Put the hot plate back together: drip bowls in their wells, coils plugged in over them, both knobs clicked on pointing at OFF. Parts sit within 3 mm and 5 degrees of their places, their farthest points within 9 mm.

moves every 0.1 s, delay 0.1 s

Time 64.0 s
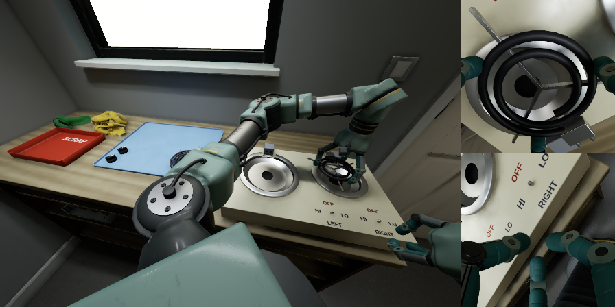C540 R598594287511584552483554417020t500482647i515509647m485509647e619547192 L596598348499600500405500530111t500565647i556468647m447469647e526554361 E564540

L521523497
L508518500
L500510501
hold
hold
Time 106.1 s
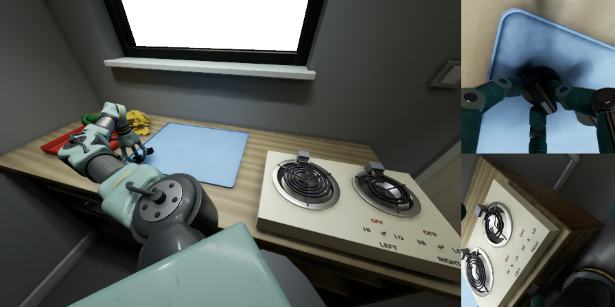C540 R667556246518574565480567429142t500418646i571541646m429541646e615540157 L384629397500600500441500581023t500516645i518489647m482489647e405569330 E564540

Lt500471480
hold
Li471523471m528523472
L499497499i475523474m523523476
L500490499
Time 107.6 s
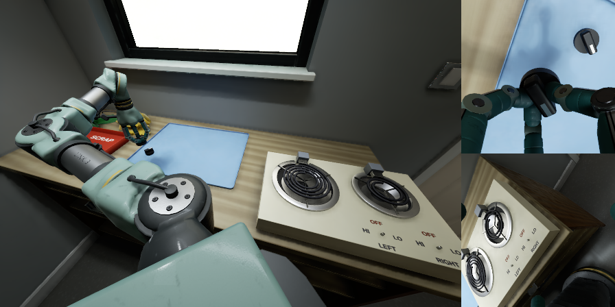C540 R667558245518574565480567428142t500418646i571541646m429541646e616540157 L403598393499600501436499577009t500515644i506490642m495490642e400553324 E564540

L572495482499495499500m520525478
L572498483499495499500
L572499483500494499500i479526476m519525479
Re500500502 L572499482500494499500e514506523
L572499482500494499500e518503528
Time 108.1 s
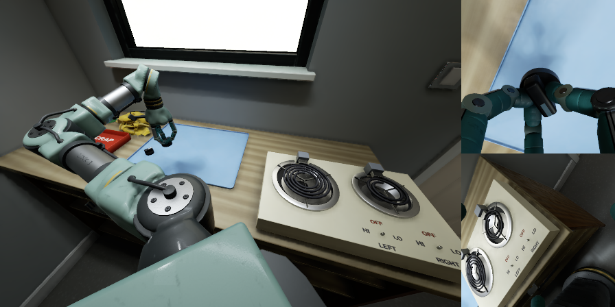C540 R667557246518574565480567428142t500418646i571541646m429541646e615540157 L436595385499600500430499571009t500515644i506491642m495490642e402555327 E564540

L572499482500494499500t500469478i480527477e523506534
L572498482500494499500
L572498482500493499500i481527477m518525480e535504541
L572499482499493499500e540501543
L571499481499493499500e546500544
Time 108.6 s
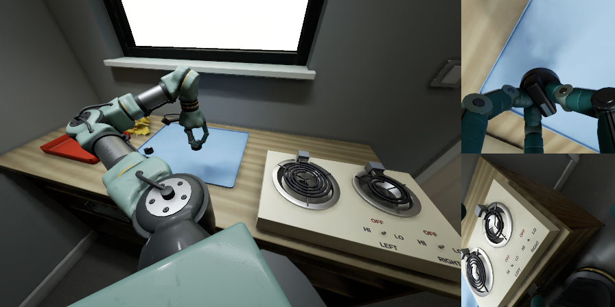C540 R667556246518574565480567428142t500418646i571541646m429541646e615539157 L470594378500600501423499564009t500515644i506491642m495491642e412556342 E564540

L571498480500494499500t500468477m517525481e551501544
L570498478500494499500i482528478
L569497475500493499500
L568497473500493499500m516525481
L567497470500493500500
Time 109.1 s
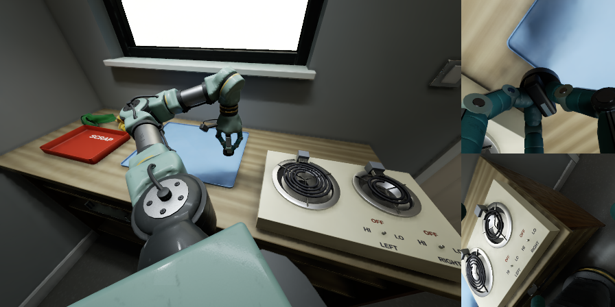C540 R667556245518574565480567428142t500418646i571541646m429541646e615539157 L503594369500600500417500556009t500515644i506491642m495491642e435555361 E564540

L566498468500493500500t500468476i483528478m515526482
L565498465500493499500e573490519
L563497462500493499500
L562496460500493499500i484528479m514525483
L560497458500494499500
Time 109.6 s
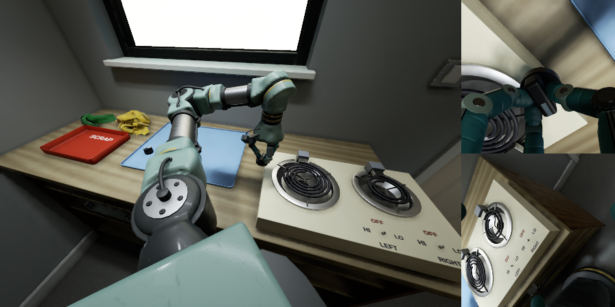C540 R667556245518574565480567428142t500418646i571541646m429541646e614539156 L534593354500600501411499546009t500516644i506491642m494491642e467551372 E564540

L559497456500494499500
L558497455500494499500
L558497455500494499500t500467475i485529480m513526484
L558497456500495500500
L558497456499495500500
